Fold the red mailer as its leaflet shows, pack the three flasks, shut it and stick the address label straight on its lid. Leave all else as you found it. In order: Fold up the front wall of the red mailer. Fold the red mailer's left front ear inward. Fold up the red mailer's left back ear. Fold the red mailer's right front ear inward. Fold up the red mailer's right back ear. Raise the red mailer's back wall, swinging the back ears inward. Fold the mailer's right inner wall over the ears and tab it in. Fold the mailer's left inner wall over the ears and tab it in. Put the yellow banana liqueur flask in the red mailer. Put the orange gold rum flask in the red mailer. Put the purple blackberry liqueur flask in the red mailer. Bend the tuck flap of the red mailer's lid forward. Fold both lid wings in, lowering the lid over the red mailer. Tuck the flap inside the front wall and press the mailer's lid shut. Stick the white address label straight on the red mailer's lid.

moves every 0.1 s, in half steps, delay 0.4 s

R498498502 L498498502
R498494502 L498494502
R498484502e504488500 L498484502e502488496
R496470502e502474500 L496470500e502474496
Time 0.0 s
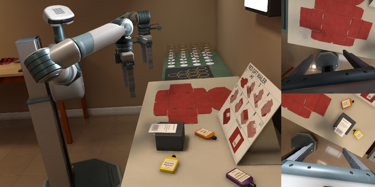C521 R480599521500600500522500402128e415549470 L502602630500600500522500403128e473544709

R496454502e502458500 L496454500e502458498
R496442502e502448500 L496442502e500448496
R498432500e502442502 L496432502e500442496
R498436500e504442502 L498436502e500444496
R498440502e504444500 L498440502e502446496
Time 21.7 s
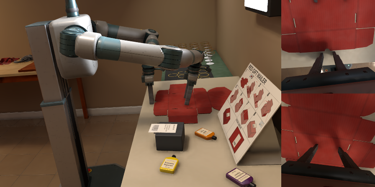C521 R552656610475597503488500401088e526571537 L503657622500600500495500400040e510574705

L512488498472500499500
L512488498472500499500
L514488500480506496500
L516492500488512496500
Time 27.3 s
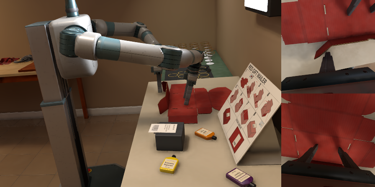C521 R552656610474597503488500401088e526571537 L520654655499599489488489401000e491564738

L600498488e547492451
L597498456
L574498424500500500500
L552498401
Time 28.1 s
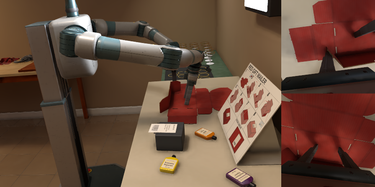C521 R552656610475597503487500401088e526571537 L544654653498599489486489402000e501563727

L457500459
hold
L492498492
L502498500
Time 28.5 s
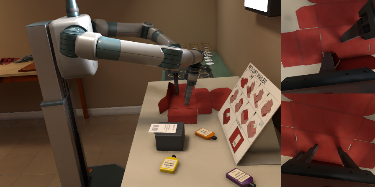C521 R552656610475597503487500401088e526571537 L541655638499599490486490401000e506565719

hold
L506500506
L525500527
L545500553
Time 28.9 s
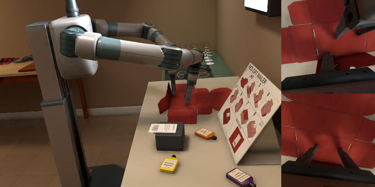C521 R552656610475597503487500401088e526571537 L538654636499599490486490401000e507564718

L544498581
L536498597
L550492593504504498500
L580484578506508498500e502482502
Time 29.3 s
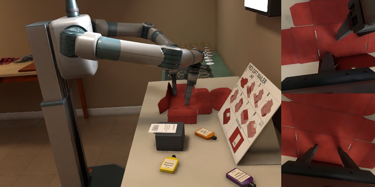C521 R552656610475597503487500401088e526571537 L542655639499599490486490401000e506564719

L608478565510510498500e521478473
L617476557510510498500e533482455
L619482549510510498500e537490443
L615490539510510498500e540496431
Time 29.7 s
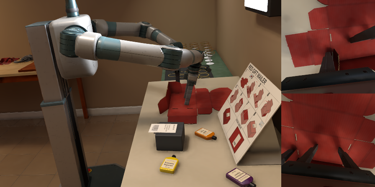C521 R552656610476597503488500401088e526571537 L550654654499600491485491402000e502563725

L607502524510510498500
L596510510510510496500
L566510500
hold
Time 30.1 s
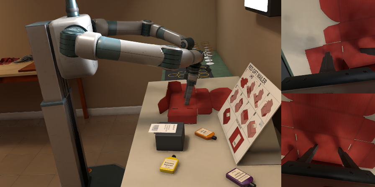C521 R552656610475597503488500401088e526570537 L570651663499600496479496402000e507560718

hold
hold
hold
L500500498
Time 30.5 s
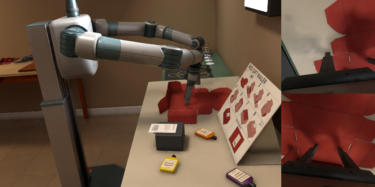C521 R552656610475597503488500401088e526571537 L583652665500600500475500403000e512561707

hold
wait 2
L504492496500502500500
L508486494
L514492490500504500500
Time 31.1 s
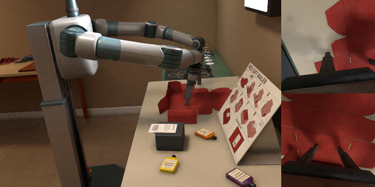C521 R552656610475597503488500401088e526571537 L583652665500600500475500403000e512562707

L514506490500506500500
L510526490
L504538494
L500534494
L498522494500500500500
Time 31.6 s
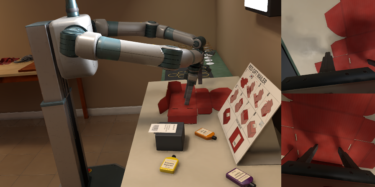C521 R552656610475597503488500401088e526571537 L585651663500600500473500404000e513562705

L498512490
L496506486
L496502484
L498500486500500498500
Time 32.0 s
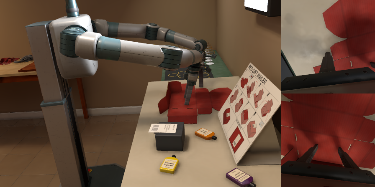C521 R552656610475597503488500401088e526571537 L586657662500600500471500404000e514565702

L498498488496500484500
L498496490489500470500e474492569
L498494490485500458500
L498492490485500456500
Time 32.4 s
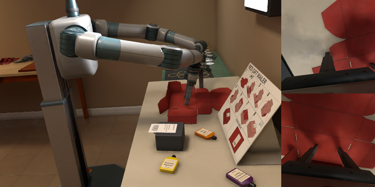C521 R552656610475597503488500401088e526571537 L585657661500600501472501404000e514565701

L496492486489488468500
L494494484492476482500
L492494486496466494500
L490494488496464500500
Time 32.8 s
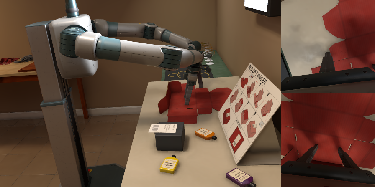C521 R552656610475597503487500401088e526571537 L586657661520598496473502404000e509564714

L492490488498476516500
L494482486499492530500
L494470480497506542500
L495458472491514542500
